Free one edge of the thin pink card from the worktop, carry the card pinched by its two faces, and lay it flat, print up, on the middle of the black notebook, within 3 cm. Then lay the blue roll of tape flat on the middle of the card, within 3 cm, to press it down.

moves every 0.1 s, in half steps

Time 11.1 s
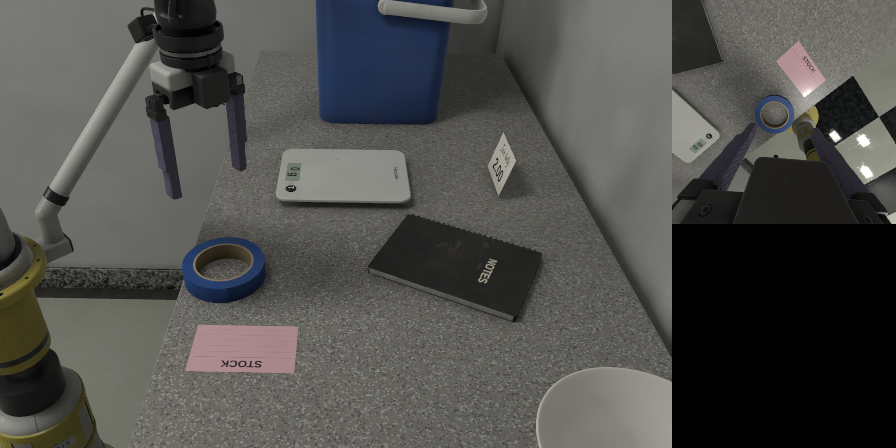C535 R463594405500600500428500431080e392521422

R500500500500500500492
R502508495502506495500
R508520486506514487475
R518536475509524475500
R525552463514534464479
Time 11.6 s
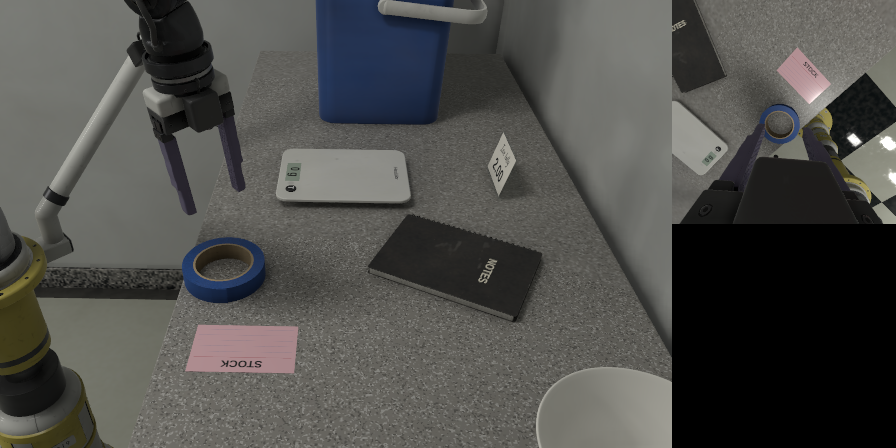C535 R466600401514599504420514441048e390521421

R528560456516540459500
R531564450518544455477
R531562450516544454500
R528556451515542456500
R525552454513540460482e500530485
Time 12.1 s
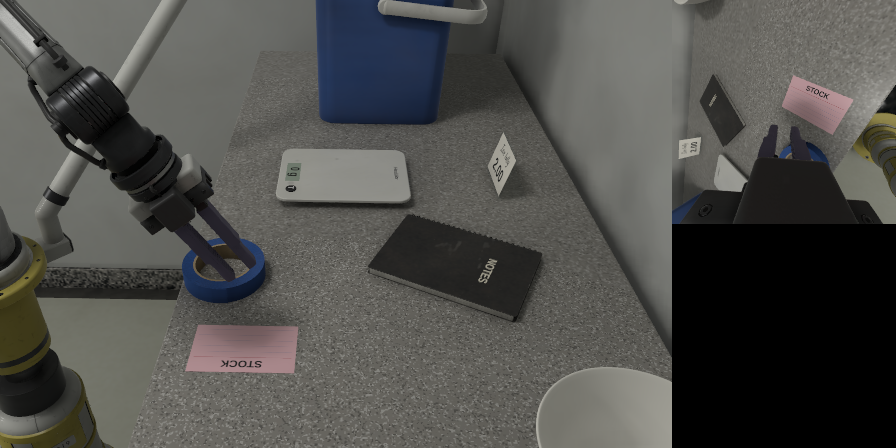C535 R473616389553584506418553480011e387523417

R521550457511536465500e501542487
R520546461512532468500
R514550469509524475500
R508556482504514486500
R503548493
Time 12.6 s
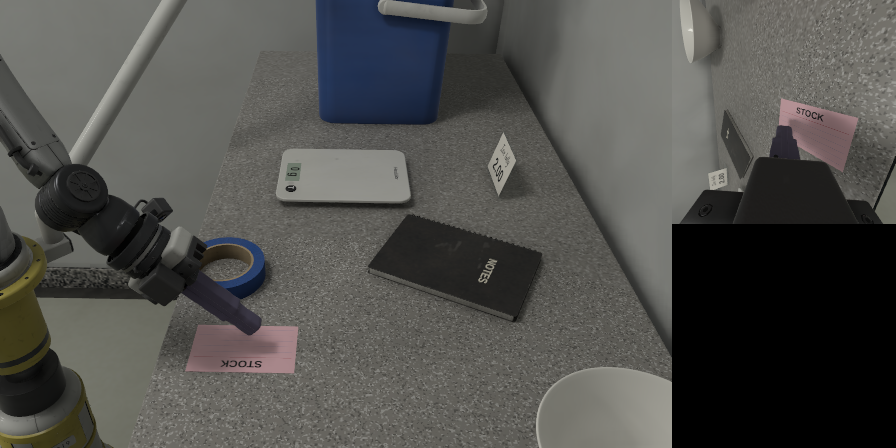C535 R477630380570571498429570502000e388536414

R500530500
R501514503
hold
hold
R500502500
R500510500
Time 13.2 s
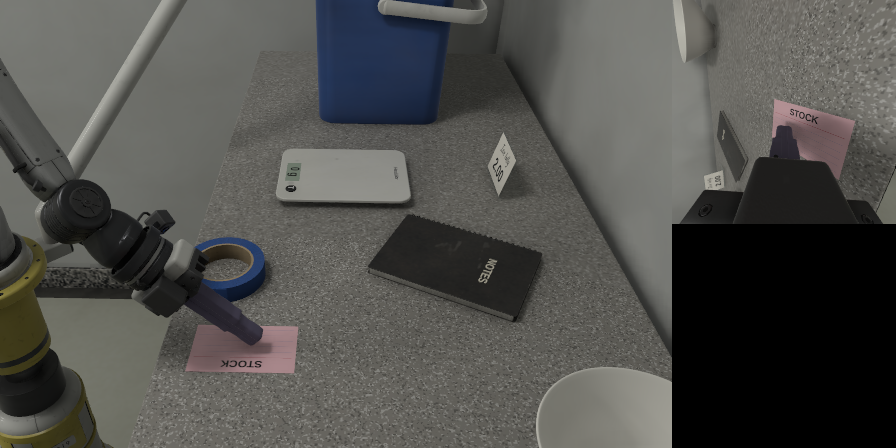C535 R477633381570571498429570502000e389539413

R500518500
R500516500
R498512499
R487508501
R473508501
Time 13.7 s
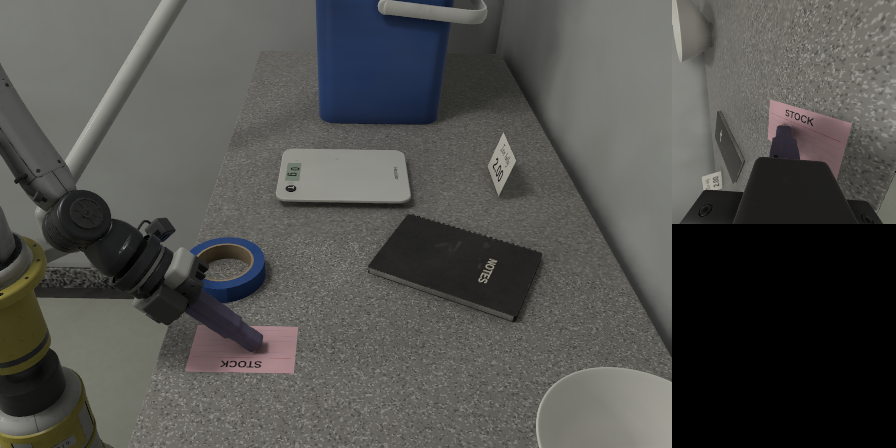C535 R477636381571570498430571502000e389541413

R455508502
R440510502
R435508504
R437508503
R448508503
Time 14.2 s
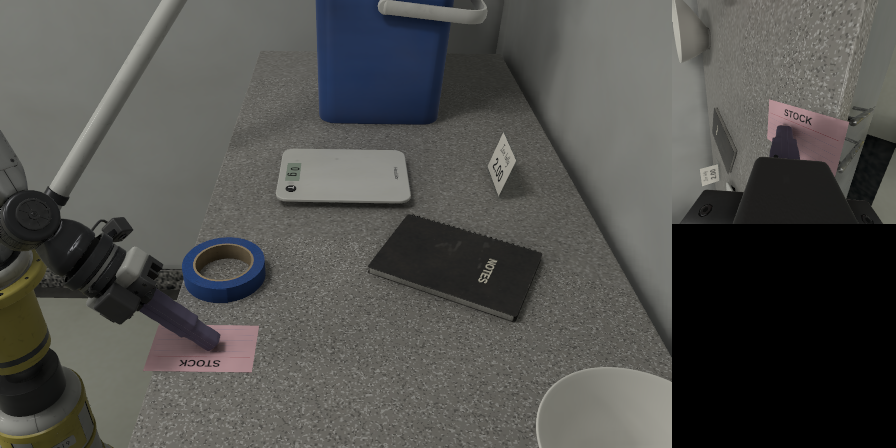C535 R463636381571570498430571502000e380540417

R463510503
R479508502
hold
hold
hold
R495496502
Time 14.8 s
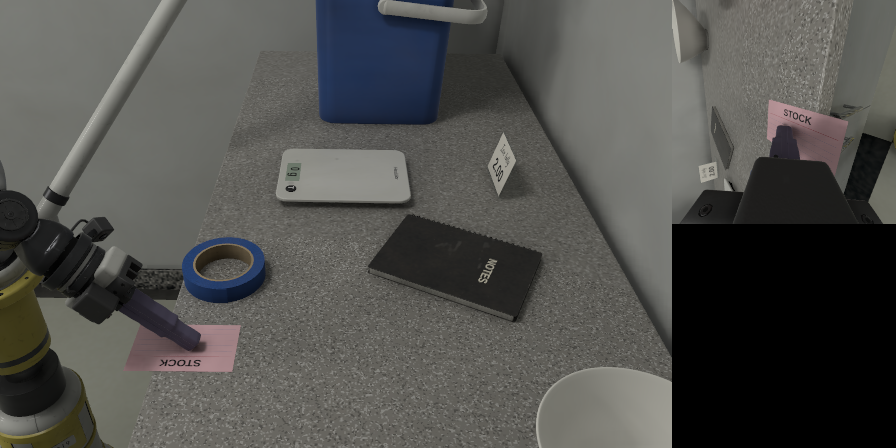C535 R458636381571570498430571502000e378540419

R487486501499500502516
R463476499499500497500
R436476500501500492525
R423484501502500477500
R422494503500498461503
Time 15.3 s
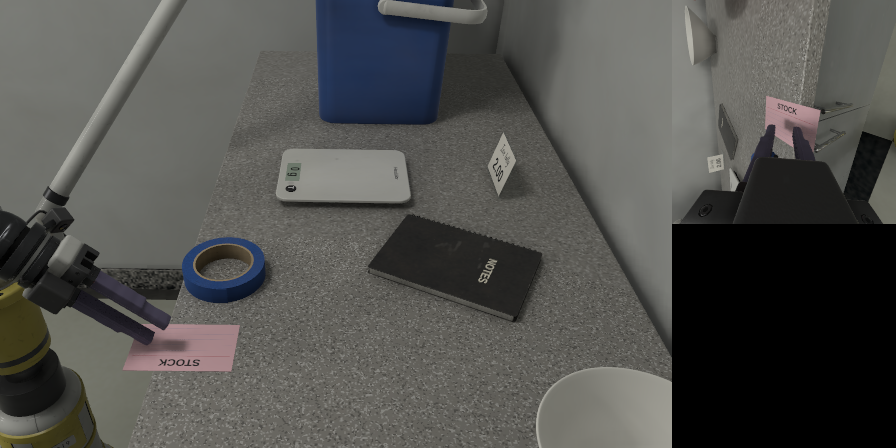C535 R446631381577564499436577502025e370539426

R443510501497498462500
R470526500498498475500
R489532500499500487500e511522465
R500526500500500496500e509510469
R504516500e505504483
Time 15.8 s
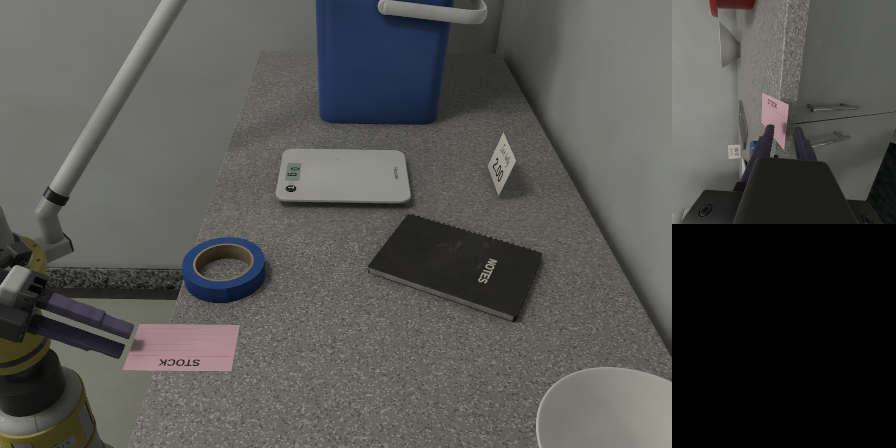C535 R438636381589546499454589501028e370547422

hold
hold
R513498501
R523498502e507496490
R524498500e509492484
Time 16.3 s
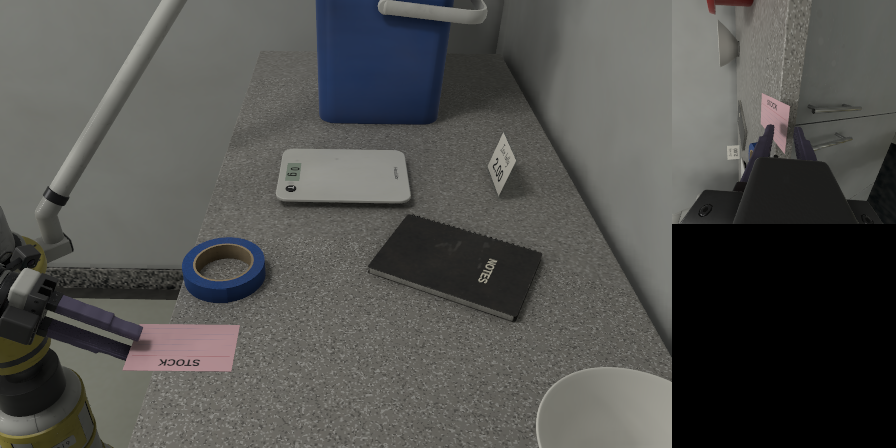C535 R440637381588547499453588501028e371547420

R520498500e508492488
R512482499
R504466500
R504458500
R508456501
